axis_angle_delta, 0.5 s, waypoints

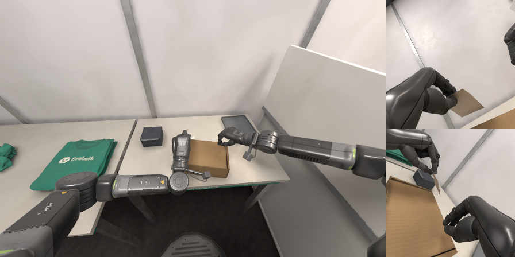R 498 -182 147, 31 29 -91, 66 62 42, 0, tips 15 41 124, 24 50 125, 6 51 125, -10 41 60, -21 40 55. L 506 -12 196, 89 -10 -44, -44 5 -90, 0, tips 15 -40 124, 24 -50 125, 6 -52 125, -10 -42 56, -22 -42 51. Base. Camera 80 -8 644, 73 -6 -68, -8 -100 0

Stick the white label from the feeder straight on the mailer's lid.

right position: 0.0 0.0 0.0; thumb: 0.0 0.3 -0.1; index: 0.0 -0.2 0.0; middle: 0.0 0.0 0.0; ring: 0.0 0.0 0.0; little: 0.0 0.0 0.0
left position: -3.6 -7.7 -0.8; rotation: 0.03 0.02 -1.00 5.8; thumb: 0.1 -0.9 -0.3; index: -0.1 0.5 -0.1; middle: -0.1 0.4 -0.2; ring: 0.0 0.0 0.0; little: 0.1 0.1 0.1
base: 0.0 0.0 0.0
